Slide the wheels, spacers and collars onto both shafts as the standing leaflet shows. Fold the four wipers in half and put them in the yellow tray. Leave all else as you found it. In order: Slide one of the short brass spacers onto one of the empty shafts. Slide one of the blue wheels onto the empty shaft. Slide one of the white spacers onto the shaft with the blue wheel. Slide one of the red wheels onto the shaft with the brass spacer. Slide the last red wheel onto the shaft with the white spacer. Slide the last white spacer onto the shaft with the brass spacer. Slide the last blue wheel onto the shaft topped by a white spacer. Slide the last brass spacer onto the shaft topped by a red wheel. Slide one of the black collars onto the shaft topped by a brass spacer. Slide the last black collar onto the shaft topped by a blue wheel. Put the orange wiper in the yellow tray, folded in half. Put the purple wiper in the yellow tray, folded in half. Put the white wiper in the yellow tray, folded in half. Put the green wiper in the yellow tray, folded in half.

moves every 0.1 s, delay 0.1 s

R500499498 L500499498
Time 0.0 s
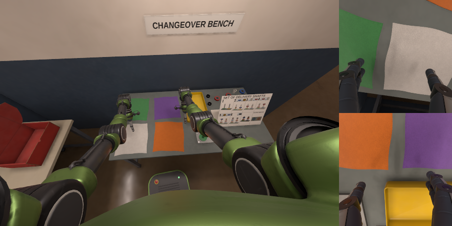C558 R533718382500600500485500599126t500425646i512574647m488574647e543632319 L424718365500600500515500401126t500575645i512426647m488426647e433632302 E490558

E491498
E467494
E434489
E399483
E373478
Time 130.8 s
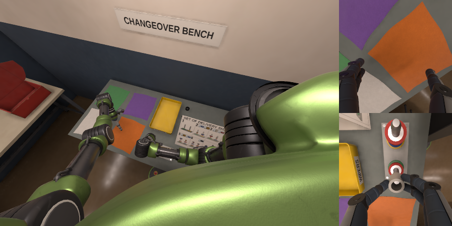C563 R470712297501600499474499403023t500480645i512519646m488520646e550658265 L398717348500600500536500407126t500575645i512426647m488426647e420630289 E478562

R500519499
R501519499
R500518499
R501518499
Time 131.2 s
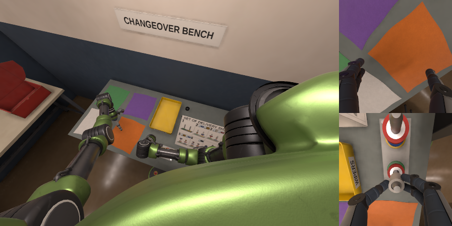C563 R470719297501600499474499403023t500480645i512519646m488520646e550658265 L398717348500600500536500407126t500575645i512426647m488426647e420630289 E478562

R501517499
R501515499
R501511500
R501509500
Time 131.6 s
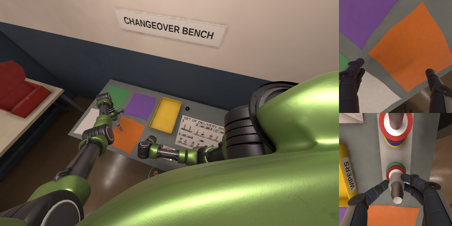C563 R470724297501600499474499403023t500480645i512519646m488520646e549658265 L398717348500600500536500407126t500575645i512426647m488426647e420630289 E478562

R501506500
R500504499
hold
R501501499
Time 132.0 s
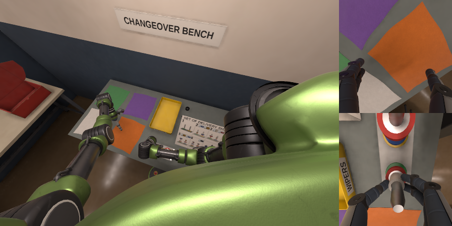C563 R470727297501600499474499403023t500480645i512519646m488520646e549658266 L398717348500600500536500407126t500575645i512426647m488426647e420630289 E478562

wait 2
Rt500505499i500495499m500495499
Rt500501500i500500501m500500501
Rt500499500i500502500m500502500
Rt500497500i500503500m500503500
Rt500496499i500504499m500504499
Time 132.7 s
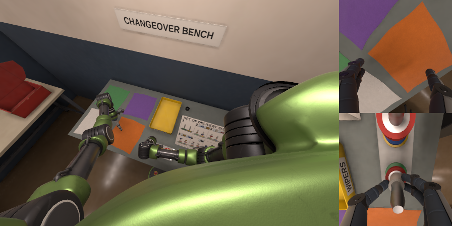C563 R470727297501600499474499403026t500478645i512521647m488522646e549658266 L398717348500600500536500407126t500575645i512426647m488426647e420630289 E478562

Rt500491500i500509500m500508500
Rt500489500i500510500m500509500
Rt500491501m500508501
Ri500505500
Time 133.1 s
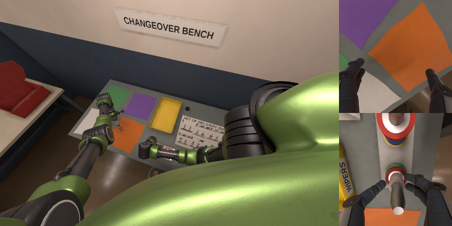C563 R470727297501600499474499403045t500468645i512530646m488530646e549658266 L398717348500600500536500407126t500575645i512426647m488426647e420630289 E478562

hold
R500496500t500497500i500504500m500503500
R500491500i500503500
R500482499t500493500i500507500m500507500
R501471499i500506500
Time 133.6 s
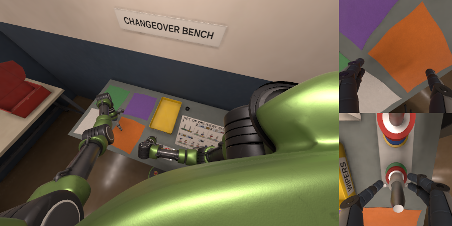C563 R470726297501600499474499403052t500465645i512534646m488534647e549658266 L398717348500600500536500407126t500575645i512426647m488426647e420630289 E478562

R501463499t500493500i500508500m500508500
R501458499t500493500i500508500m500508500
R501461499t500493500i500507500m500507500
R501468499t500494500i500506500m500506500
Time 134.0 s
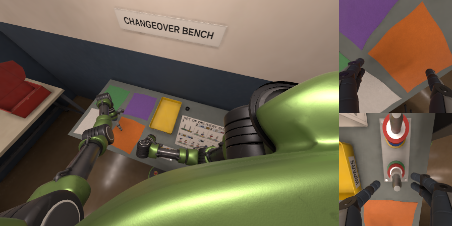C563 R470713297501600499474499403069t500456646i512543646m488543647e550658265 L398717348500600500536500407126t500575645i512426647m488426647e420630289 E478562

R501478499
hold
hold
hold
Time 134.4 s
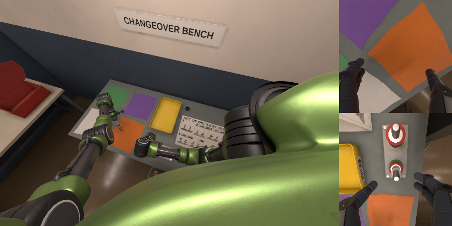C563 R470706297501600499474499403078t500452646i512547646m488547647e550658265 L398717348500600500536500407126t500575645i512426647m488426647e420630289 E478562

R500499500
hold
R501499501
R503499509500503500500
R506499520500505500500
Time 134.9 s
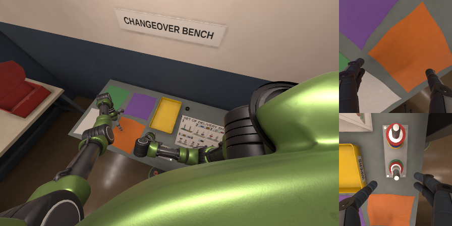C563 R470706297501600499474499403078t500452646i512547646m488547647e550658265 L398717348500600500536500407126t500575645i512426647m488426647e420630289 E478562

R510498536500509500500
R515497548501512500500
R518497555501515501500
R520497556501515501500
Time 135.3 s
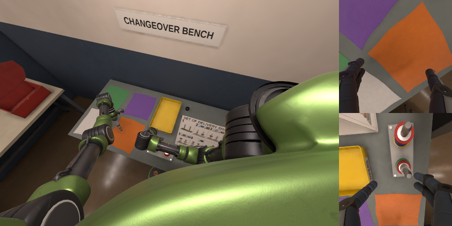C563 R474706310501600498464499407078t500452646i512547646m488547647e548658266 L398717348500600500536500407126t500575645i512426647m488426647e420630289 E478562

R521497556501515500500
R522497554502515500500m500501500
R523498553502516500500
R524498552502515500500
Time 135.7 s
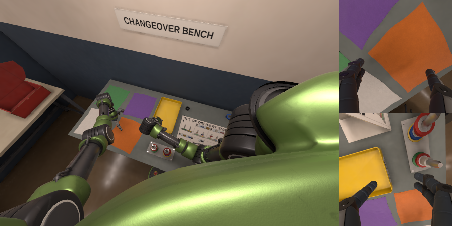C563 R481705328500600499448499415079t500452645i512547646m488547647e544658268 L398717348500600500536500407126t500575645i512426647m488426647e420630289 E478562

R525499552501515500500
R526499551501515500500
R529500551501514500500
R531500551501514500500
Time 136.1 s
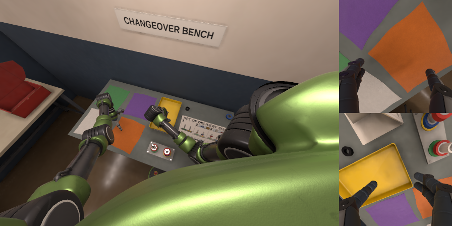C563 R490705346499600499433499425079t500452646i512547646m488548647e539657274 L398717348500600500536500407126t500575645i512426647m488426647e420630288 E478562

R535500551501513499500
R539500550501513499500
R543501549501513499500
R545501548501513500500
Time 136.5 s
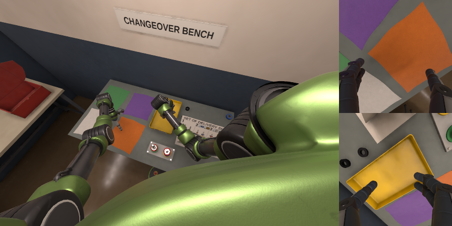C563 R502705363500600499423500437079t500452646i512547646m488548647e537656282 L398717348500600500536500407126t500575645i512426647m488426647e420630288 E478562

R547502544501514500500
R548502541501514500500
R548503536501513500500
R548503530500513499500
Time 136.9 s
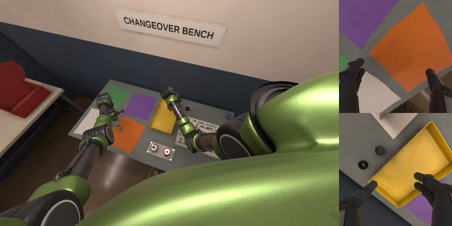C563 R518706378499600500413499450079t500452646i512547646m488548647e537654291 L398717347500600500536500407126t500575645i512426647m488426647e420630288 E478562

R548503523500512499500
R548503517500511499500
R549504512500510500500
R550505509501508500500
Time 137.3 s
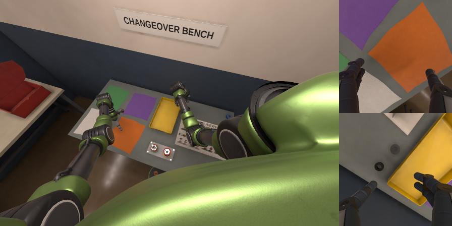C563 R534708386500600499407499462079t500452646i512547646m488548647e540652296 L398717347500600500536500407126t500575645i512426647m488426647e420631288 E478562

R553507507501507500500
R556509505500507499500
R559510503500507499500
R561511501500507499500
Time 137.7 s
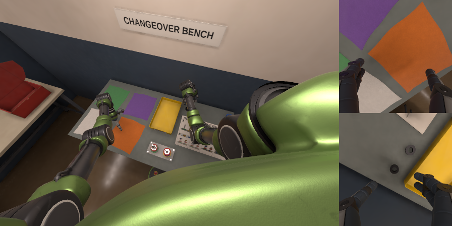C563 R552710388499600499404499471079t500452645i512547646m488548647e545652298 L398717347500600500536500407126t500575645i512426647m488426647e420631288 E478562

R562512499500506500500
R562513497500506500500
R562513495500506500500
R561513494500507499500
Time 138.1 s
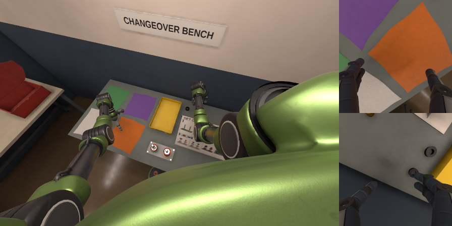C563 R573715388499600499403499478079t500452645i512547646m488548647e550651299 L398717347500600500536500407126t500575645i512426647m488426647e420630288 E478562

R560512492500507499500
R559512490500506499500
R557512488
R556513487501501499500
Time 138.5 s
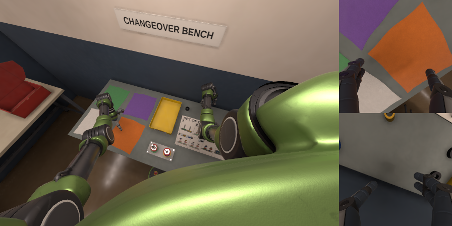C563 R593719385499600498401499485079t500452646i512547646m488548647e556650300 L398717347500600500536500407126t500575645i512426647m488426647e420630288 E478562

R555513486501499499500
R555513486
R555513485501498499500
R555513484
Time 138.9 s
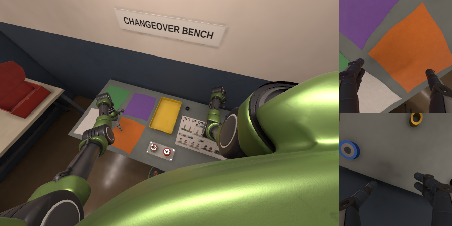C563 R610724382499600499401499485079t500452645i512547646m488548647e561650301 L397717347500600500536500407126t500575645i512426647m488426647e420630288 E478562

R555514483501498499500
R554514482
R554515480
R552514479501498499500
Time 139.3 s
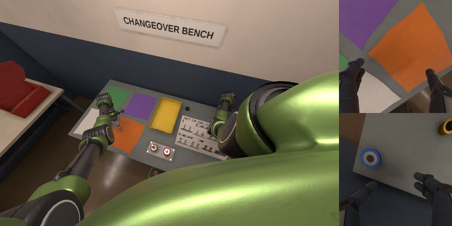C563 R628729376499600499401499483079t500452646i512547646m488548647e569647302 L397717347500600500536500407126t500575645i512426647m488426647e420630288 E478562

R545512481
R534509484
R520504490
hold
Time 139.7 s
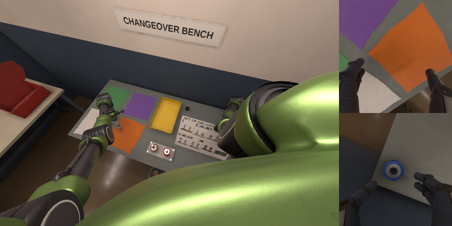C563 R645734369500600500402500481079t500452646i512547646m488548647e578643304 L397717347500600500536500407126t500575645i512426647m488426647e419630288 E478562

R502499498
R500499498500500500500
hold
hold
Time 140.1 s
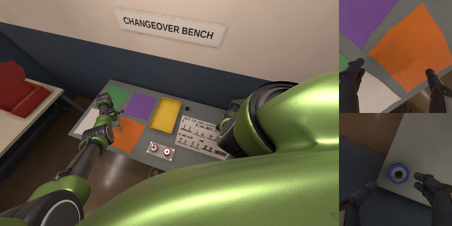C563 R646734369500600500402500481079t500452645i512547646m488548647e579643304 L397717347500600500536500407126t500575645i512426647m488426647e420630288 E478562

hold
R499498499
R499499499
R499501498
R499505497
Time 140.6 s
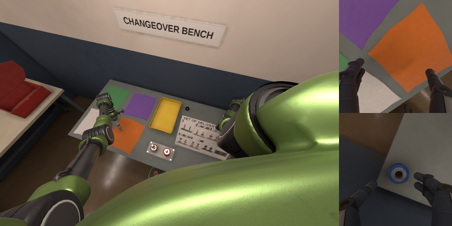C563 R646735369500600500402500481079t500452645i512547646m488548647e579643304 L397717347500600500536500407126t500575645i512426647m488426647e420630288 E478562

R499510496
R498514496
R497516495
R497516495
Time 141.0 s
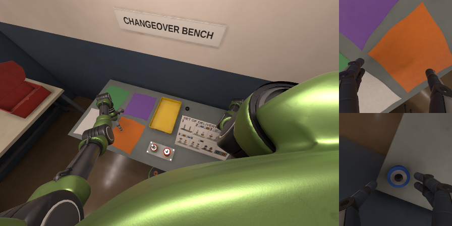C563 R646739368500600500402500481079t500452645i512547646m488548647e580642306 L397717348500600500536500407126t500575645i512426647m488426647e420630288 E478562

R497513496
R497510496
R498505497
hold
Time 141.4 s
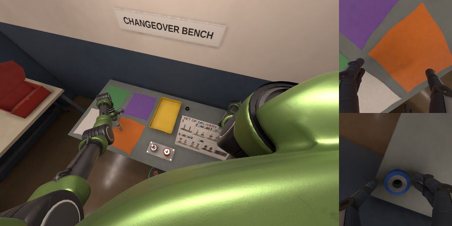C563 R645743367500600500402500481079t500452645i512547646m488548647e582640307 L397717347500600500536500407126t500575645i512426647m488426647e420630288 E478562

hold
R499499499
hold
hold
R499499498
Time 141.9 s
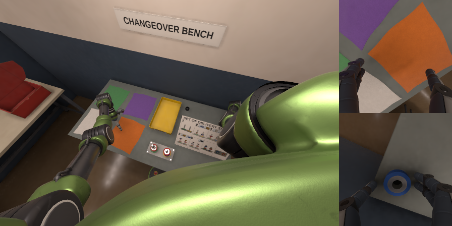C563 R645744367500600500402500481079t500452645i512547646m488548647e582639308 L397717348500600500536500407126t500575645i512426647m488426647e420630288 E478562

Rt500508500i500491500m500492500
Rt500512500i500488500m500488500
Rt500512500i500488500
Rt500512500i500488500m500488500
Rt500512500i500489500m500488500
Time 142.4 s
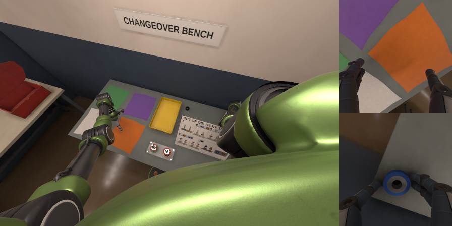C563 R645744367500600500402500481061t500461646i512538646m488540647e582640308 L397717348500600500536500407126t500575645i512426647m488426647e420630288 E478562

Rt500505500i500495500m500488500
Rt500501500i500502500m500495500
Rt500504499i500497499m500498499
Rt500510498i500493499m500495499
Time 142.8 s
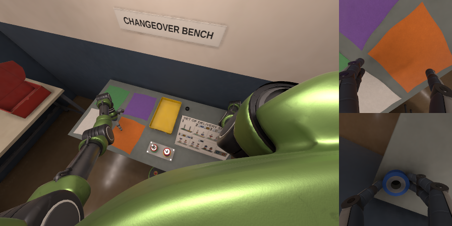C563 R645743367500600500402500481050t500466646i512532647m488533647e582640308 L397717348500600500536500407126t500575645i512426647m488426647e420630288 E478562

Rt500515496i500489498m500491498
Rt500515496m500490498
Ri500489498m500489498
hold
Rt500513497
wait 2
R500493500
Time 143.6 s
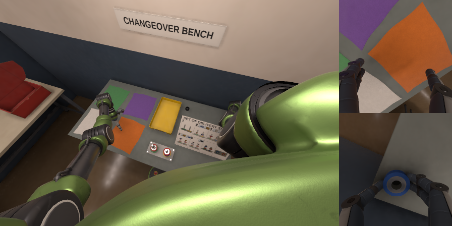C563 R645744367500600500402500481047t500468645i512532646m488534647e582640308 L397717348500600500536500407126t500575645i512426647m488426647e420630288 E478562

R500486503500501499500
R499475507
R495467509500502499500
R481465512
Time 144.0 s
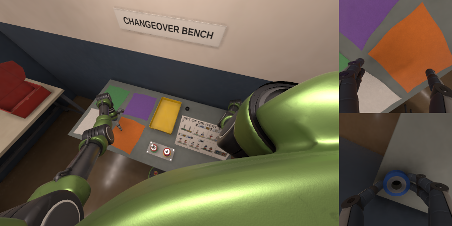C563 R645739368500600500402500482047t500468645i512532646m488534647e579642305 L397717347500600500536500407126t500575645i512426647m488426647e419630288 E478562

R467466514
R453472515
R447478515
R444483515
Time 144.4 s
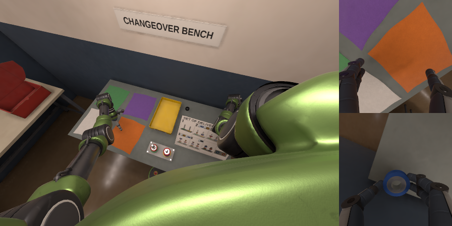C563 R634728374501600500401501483047t500469645i512532646m488534647e569647301 L397717347500600500536500407126t500575645i512426647m488426647e420630288 E478562

R443485514
R443486514
R443488513500501501500
R442488512
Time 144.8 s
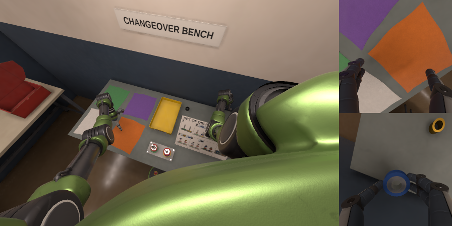C563 R618724379501600500401501483047t500469645i512532646m488534647e563650299 L397717347500600500536500407126t500575645i512426647m488426647e420630288 E478562

R442488512
R442487512500499500500
R442487511500498500500
R442486509500496500500
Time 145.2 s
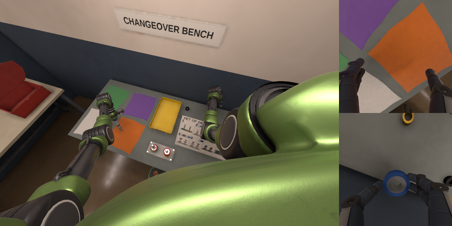C563 R596720384501600500401501483047t500469645i512532646m488534647e555651298 L398717347500600500536500407126t500575645i512426647m488426647e420630288 E478562

R442486507500495501500
R441486505500495501500
R441487503500494501500
R441487501500494500500
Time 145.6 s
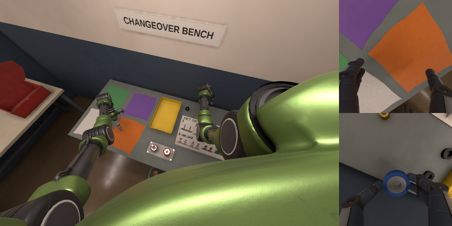C563 R577715387501600500402501478047t500469645i512532646m488534647e549652297 L398717347500600500536500407126t500575645i512426647m488426647e420630288 E478562

R441488500500494500500
R441488498500494501500
R441488497500494501500
R441489494500494501500
